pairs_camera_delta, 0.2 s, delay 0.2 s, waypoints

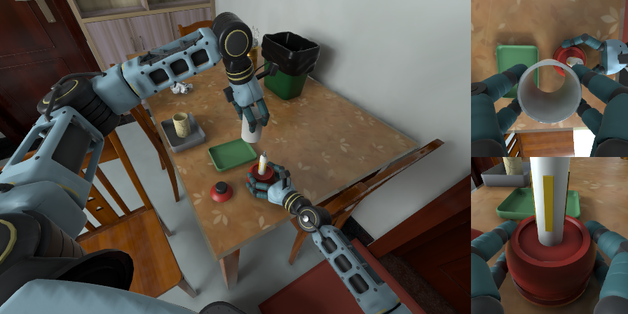R 84 59 675, -53 -45 72, 84 -40 36, 67, tips 19 -40 131, 19 43 131, -19 51 131, -19 -49 131. L 47 -104 558, 25 56 79, 42 68 -61, 42, tips 19 29 131, 19 -29 131, -19 -30 131, -19 29 131. Base. Head 26 48. Camera 577, 0 -67 -74

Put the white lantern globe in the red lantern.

R: position x=+0 y=+2 z=+1 rotation rx=+0.0 ry=-0.1 rz=-0.5 grip=-14 thumb thumb_x=-3 thumb_y=+29 thumb_z=-6 index index_x=+7 index_y=-48 index_z=-15 middle middle_x=+12 middle_y=-56 middle_z=-14 ring ring_x=+11 ring_y=+55 ring_z=-16 | L: position x=+35 y=+32 z=-30 rotation rx=+0.4 ry=+20.7 rz=+18.4 grip=-15 thumb thumb_x=+0 thumb_y=-8 thumb_z=-2 index index_x=+0 index_y=+14 index_z=-3 middle middle_x=+0 middle_y=+14 middle_z=-3 ring ring_x=+0 ring_y=-13 ring_z=-3 | base forward=+0 left=+0 turn_left=+0.0
